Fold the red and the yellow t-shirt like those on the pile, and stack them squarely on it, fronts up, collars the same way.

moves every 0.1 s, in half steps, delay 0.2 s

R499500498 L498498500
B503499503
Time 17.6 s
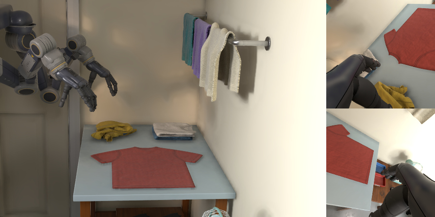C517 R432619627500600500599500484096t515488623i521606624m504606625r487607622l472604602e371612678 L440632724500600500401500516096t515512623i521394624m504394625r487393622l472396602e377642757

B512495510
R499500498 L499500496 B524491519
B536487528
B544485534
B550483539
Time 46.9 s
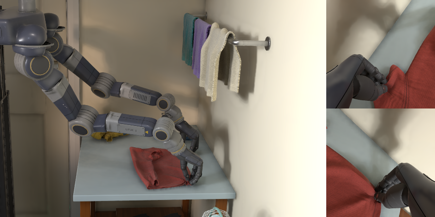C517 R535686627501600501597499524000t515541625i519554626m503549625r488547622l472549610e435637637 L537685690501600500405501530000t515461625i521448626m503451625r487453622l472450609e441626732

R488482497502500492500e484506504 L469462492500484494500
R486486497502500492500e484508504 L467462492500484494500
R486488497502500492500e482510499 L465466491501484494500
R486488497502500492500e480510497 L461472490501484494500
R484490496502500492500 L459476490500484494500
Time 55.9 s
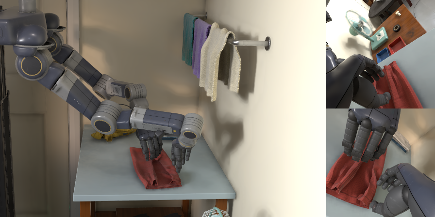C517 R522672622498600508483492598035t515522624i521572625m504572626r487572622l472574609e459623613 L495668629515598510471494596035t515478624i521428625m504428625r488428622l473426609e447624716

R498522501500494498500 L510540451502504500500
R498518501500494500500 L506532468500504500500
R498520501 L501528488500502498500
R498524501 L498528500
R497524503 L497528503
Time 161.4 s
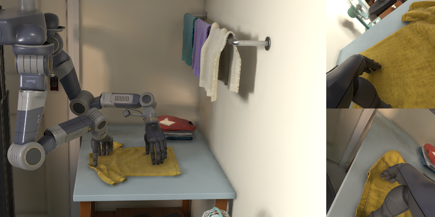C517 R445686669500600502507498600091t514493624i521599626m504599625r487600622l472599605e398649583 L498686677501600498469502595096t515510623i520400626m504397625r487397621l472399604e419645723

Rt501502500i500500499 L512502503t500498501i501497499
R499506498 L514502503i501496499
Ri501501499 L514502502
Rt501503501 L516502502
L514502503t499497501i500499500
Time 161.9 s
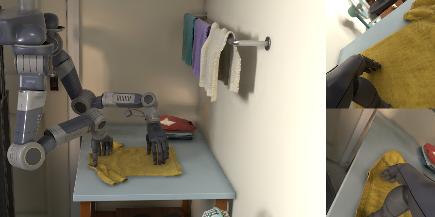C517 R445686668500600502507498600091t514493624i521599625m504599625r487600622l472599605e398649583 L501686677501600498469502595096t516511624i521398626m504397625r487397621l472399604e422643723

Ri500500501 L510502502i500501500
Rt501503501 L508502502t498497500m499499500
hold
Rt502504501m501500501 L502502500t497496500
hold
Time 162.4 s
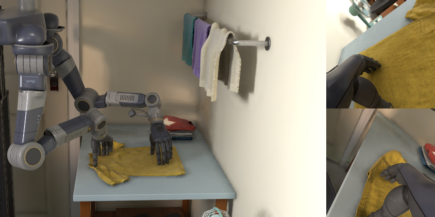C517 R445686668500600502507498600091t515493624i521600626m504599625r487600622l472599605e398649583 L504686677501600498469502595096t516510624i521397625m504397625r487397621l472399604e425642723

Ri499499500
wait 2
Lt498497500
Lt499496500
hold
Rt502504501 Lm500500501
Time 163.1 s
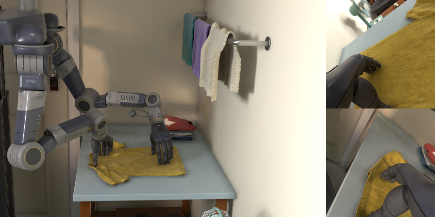C517 R445686668500600502507498600091t515494624i520599626m504600626r487600622l472599605e398649583 L505686677501600498469502595095t515507623i521397625m504397625r487397621l472399604e425642723

Ri501500500m500499500 Lt499498501
hold
Rt501505501 Lt500499501m500501500
Rt501505500i500499500r500499500l500503499 Lt500497502i500502501r500502500l500502501
R498494500t500511500i500491500m500490500r500491500l500496502 L498490501t500486501i500512500m500508499r500511500l500508504
R498476500t500513500i500489500m500488500r500489500l500493503 L498474501t500488500i500513500m500511499r500513500l500510504
R506458485502498500500t500512500i500490500m500489500r500489500l500490504 L504456491502498499500t500493499m500511500r500512500l500511503
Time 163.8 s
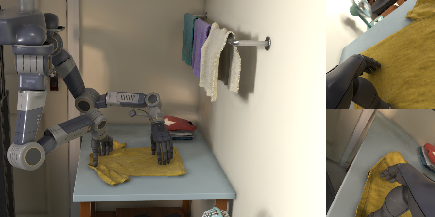C517 R445686668500600502507498600089t515495624i521598626m504599625r487599622l472601604e398649583 L505686677501600498469502595092t515505625i521398625m504398626r487398621l472401605e425642723

R514446462t500512500i500490500m500488500r500489500l500488502 L511446474507498496500t500494499i500510500m500512500r500512500l500510502e522484502
R523452444504498499500t500512500i500489500m500488500r500488500l500488501 L518452461508498494500t500489499i500513500m500512500r500512500l500514501
R527466433504498499500t500511500i500489500m500488500r500488500 L522466454508498494500t500488500i500512500m500512500r500512500l500513500
R528474429t500509500i500488500m500489500r500488500l500491499 L525474451505500495500t500489500i500512500m500512500r500512500l500511500
R528476429502498500500t500507500i500494500m500494500r500495500l500497500e494500500 L526474453505500495500t500491500i500505500m500512500r500505500l500504500
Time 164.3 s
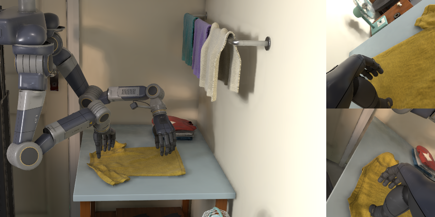C517 R449675659500600504506496600049t515516624i521580626m504579626r487580622l473581610e396649583 L508675671504600503467499595053t515487624i521420626m504417625r487419621l472420610e429639723

R531476427t500502500i500494500m500496500r500495500l500497500e500504508 L526476453505498495500t500498500i500505500m500505500r500505500l500502500
R531478427502498500500l500497500e503506519 L525476451t500497500i500503500m500504500r500503500
R531478427t501511497i500491498m500495498e512506519 L525476451503500497500m500501500
R529478425502500500500t500502500i500500499m500499500e522500495 L527476451503500495500t501486497i499508498m500505499
R529480427i500502500e528486454 L526478453503498495500t500498500i500502500m500501500
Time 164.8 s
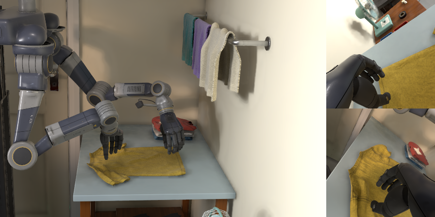C517 R459668637500600507504493600029t515524624i521568625m504569625r487570622l473573609e395649585 L517668657508599508467495594033t515478624i521430626m504430625r487430621l472428609e441630715

R530478429500498500500i500504501e532470415 L524476453503498497500i500499500
R525480440500498498500e528462416 L520480462503500497500
R517486457e516472444 L513484472
R508492477e508486475 L505490487500500498500
Re504496493
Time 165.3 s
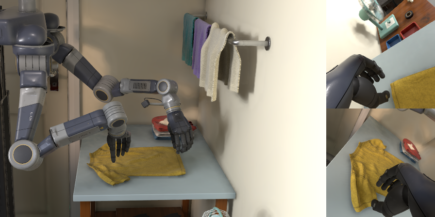C517 R466663619500600508503492600030t515525624i521569626m504569626r487569622l473572609e402643569 L523662645511599511466493594029t515475624i521431625m504431625r487430621l472428609e448622707

hold
hold
hold
hold
hold
hold
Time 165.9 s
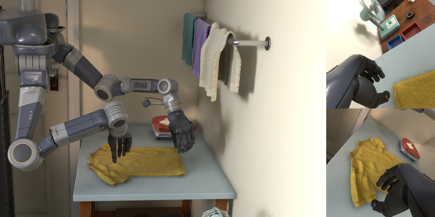C517 R467662618500600508503492600030t515525624i521569626m504569626r487569622l473572609e402642568 L524662645511599511466493594029t515475624i521431625m504431625r487430621l472428609e449622706

hold
R498500501 L497500503
R498512501e500512500 L498510501e502510500
R498528501e500530498 L498526501e502526500
R498542501e500540500 L498542501e500540498
R498548501e498542501 L498548501e499542498
R498546501e498542501 L498546501e500540498
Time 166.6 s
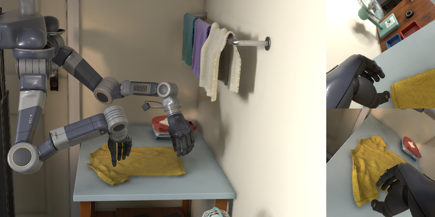C517 R466667619500600508503492600030t515525624i521569626m504569626r487569622l473572609e402646568 L523667645511599512466493594029t515475624i521431625m504431625r487430621l472428609e449625707

R498540501e500540500 L498540501e500538498
R498536501e502538499 L498536501e502536499
R498526501e505536495 L498526501e504534501
R498512501e508524494 Le504522501
L498500501
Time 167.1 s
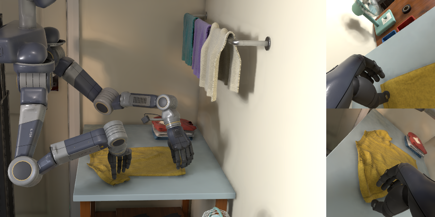C517 R466679618500600508503492600030t515525624i521569626m504569626r487569622l473572609e401659568 L523679645511599512466493594029t515475624i521431625m504431625r487430621l472428609e449639707

R498498501500500500500 L498498501
hold
hold
R498504501 L499504498
R496508499 L499508496
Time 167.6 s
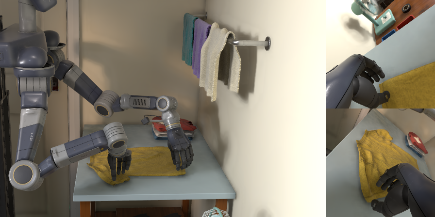C517 R466680619500600508503492600030t515525624i521569626m504569626r487569622l473572609e402660568 L523679645511599511466493594029t515475624i521431625m504431625r487430621l472428609e449640707

R494514499500498500500 L500512494500502500500
R494518499 L500518494
R494520500 L499520496
R496520501 L498522500
R498518501 L498516501
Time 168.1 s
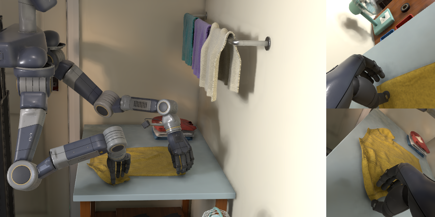C517 R465684618500600509502491600030t515525624i521569626m504569626r487569622l473572609e399661569 L524684643511599512467493594029t515475624i521431625m504431625r487430621l472428609e449640705

R498512501 L498512501
R498506501
hold
Li500499501
hold
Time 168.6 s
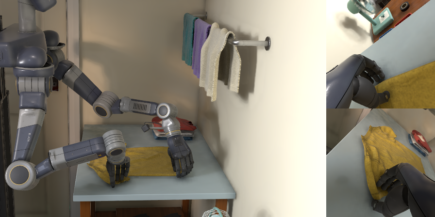C517 R465686618500600508502492600029t515525624i521569626m504569626r487569622l473572609e399661570 L524686643511599511467493594029t515475624i521432625m504431625r487430621l472428609e448640704

R500506502502498499500t500504500i500495500m500495500r500495500l500496500 L499504504501502502500t500496500i500502501m500504500r500504500l500504500
R500506502506498500500t500505500r500494500l500495500 L499504506505502503500t500495500i500504500m500505500r500505500l500505500
R499506504510500501500i500494500m500494500r500494500 L497506505510500502500t500495500i500505500m500505500r500505500l501505500
R500506506515500500500t500505500i500494500m500494500r500494500l500495500 L496506507512500503500t500495500i500506500m500505500r500505500l501506500
R500508508516500500500t500506500i500494500m500494500r500494500l500495500 L496506509513500505500t500496500i500505500m500505500r500505500l500505500
R500510508516500500500t500506500i500494500m500494500r500494500l500495500 L496508509515500506500t500496500i500506500m500505500r500505500l500505500
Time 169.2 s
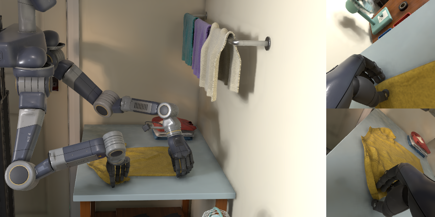C517 R465686618500599511502489599024t515525625i521564626m504564626r487564622l473568609e398661570 L524686643510599514467491594021t515471624i521435626m504436625r487435622l472432609e449639703

R500510508516500500500t500506500i500494500m500494500r500494500l500495500 L496508509515500506500t500495500i500506500m500505500r500505500l500505500
R500510508516500500500t500506500i500494500m500494500r500494500l500495500 L496508509515500506500t500495500i501505500m500505500r500505500l500505500
R500510508516500500500t500505500i500494500m500494500r500494500l500495500 L498508510515500506500t500495500i501505500m500505500r500505500l500505500
R498510508516500500500t500505500i500493499m500494499r500494499l500495500 L496506509513498505500t500495500i500505500m500505500r500505500l500505500
R498510508515500500500t500504500i500493498m500494499r500494499l500495500 L496504509512498503500t500495500m500506500r500505500l500505500
